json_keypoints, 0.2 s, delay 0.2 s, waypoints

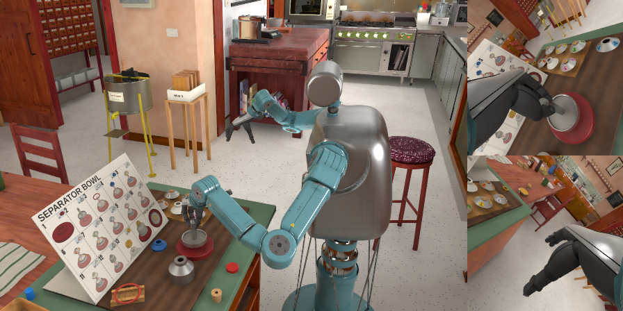R 487 -219 1011, 0 0 -100, 100 0 0, 96, tips 15 -12 123, 21 106 124, 4 106 125. L 504 318 920, 2 -1 -100, -83 56 -2, 10, tips 15 -32 124, 21 -57 125, 4 -58 126. Base. Camera 54 1303 1697, 26 -86 -44, -96 -29 -1
{"right": {"points": [486.7, -219.4, 1130.8, 428.6, -219.4, 1010.8, 544.6, -219.4, 1010.7], "thumb": [15.0, -12.0, 123.1], "index": [21.2, 105.6, 124.3], "middle": [4.0, 106.3, 125.3]}, "left": {"points": [502.1, 319.2, 1040.2, 491.7, 326.8, 920.0, 516.7, 310.1, 920.5], "thumb": [14.6, -32.1, 124.2], "index": [20.5, -56.6, 125.2], "middle": [3.9, -57.5, 125.6]}, "base": [0.0, 0.0, 0.000]}

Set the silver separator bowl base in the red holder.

{"right": {"points": [486.4, -219.5, 1130.8, 428.4, -219.5, 1010.8, 544.4, -219.5, 1010.8]}, "left": {"points": [502.1, 320.1, 1038.2, 496.9, 325.9, 918.1, 511.3, 312.0, 918.5], "thumb": [17.6, -52.1, 117.2], "index": [19.8, -43.1, 120.3], "middle": [4.4, -50.5, 122.1]}, "base": [0.0, 0.5, 0.000]}
